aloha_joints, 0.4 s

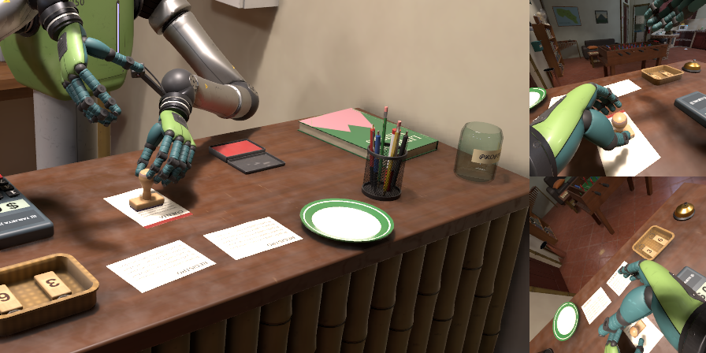R joints 58 62 -30 126 56 -93 136, 542 -275 260, 61 59 -54, 43 -81 -40, 96, tips 15 -12 123, 21 106 124, 4 106 125, -13 107 122, -28 104 102. L joints 49 12 -63 105 24 -55 71, 500 -185 70, 2 -65 -76, -92 28 -26, 47, tips 15 -16 124, 21 -78 125, 4 -78 125, -12 -78 122, -27 -80 109. Camera 1474 -1067 644, -57 72 -40, 76 64 8
[0.847, 0.206, -1.105, 1.839, 0.421, -0.954, 1.237, 0.49, 0.015, -0.016, 0.124, 0.021, -0.078, 0.125, 0.004, -0.078, 0.125, -0.012, -0.078, 0.122, -0.027, -0.080, 0.109, 1.010, 1.075, -0.530, 2.200, 0.973, -1.625, 2.371, 1.00, 0.015, -0.012, 0.123, 0.021, 0.106, 0.124, 0.004, 0.106, 0.125, -0.013, 0.107, 0.122, -0.028, 0.104, 0.102]

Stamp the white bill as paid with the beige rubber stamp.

[0.842, 0.209, -1.106, 1.839, 0.418, -0.949, 1.235, 0.18, 0.015, -0.031, 0.124, 0.021, -0.064, 0.125, 0.004, -0.061, 0.125, -0.013, -0.065, 0.122, -0.027, -0.067, 0.109, 1.010, 1.075, -0.530, 2.200, 0.973, -1.624, 2.371, 1.00, 0.015, -0.012, 0.123, 0.021, 0.106, 0.124, 0.004, 0.106, 0.125, -0.013, 0.107, 0.122, -0.028, 0.104, 0.102]
